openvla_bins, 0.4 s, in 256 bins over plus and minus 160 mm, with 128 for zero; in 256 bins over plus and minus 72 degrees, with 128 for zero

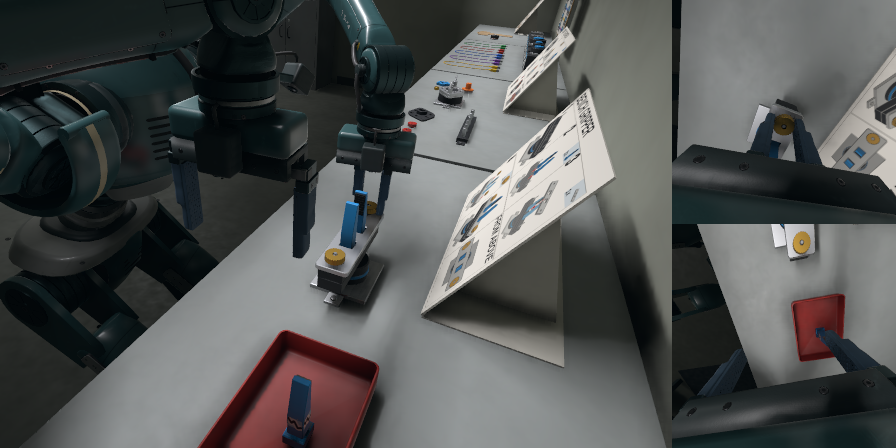R -91 5 416, -7 85 53, 95 22 -24, 110. L 54 -31 671, -7 85 53, 97 17 -15, 26. Base. Camera 428, 7 -84 -54

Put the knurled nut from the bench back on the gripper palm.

128 128 128 128 128 128 255 128 128 128 124 175 157 3 128 128 128
